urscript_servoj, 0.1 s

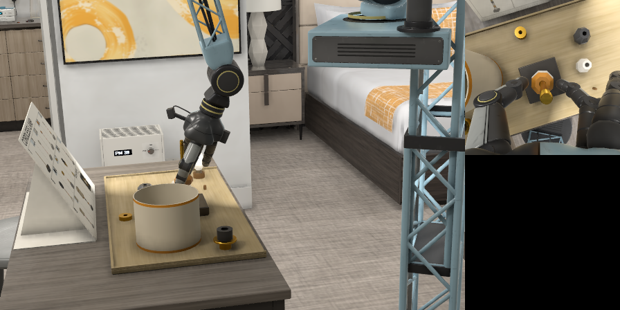R joints -35 58 -10 137 0 -38 111, 511 173 110, 41 7 -91, 17 -98 0, 54, tips 0 -40 176, 30 123 159, 0 38 178, -30 120 161. Torso joints 768. Camera -218 1822 683, 33 -90 -28, -94 -33 -3
servoj([-0.6068, 1.0194, -0.1714, 2.3884, 0.0084, -0.6577, 1.9330])
rq_move(164)
set_thumb([0.000, -0.040, 0.176])
set_index([0.030, 0.123, 0.159])
set_middle([0.000, 0.038, 0.178])
set_ring([-0.030, 0.120, 0.161])
set_torso([0.768])

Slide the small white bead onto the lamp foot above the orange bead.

servoj([-0.6162, 0.9921, -0.1736, 2.4023, 0.0342, -0.6420, 1.9374])
rq_move(162)
set_index([0.030, 0.125, 0.157])
set_ring([-0.030, 0.124, 0.157])
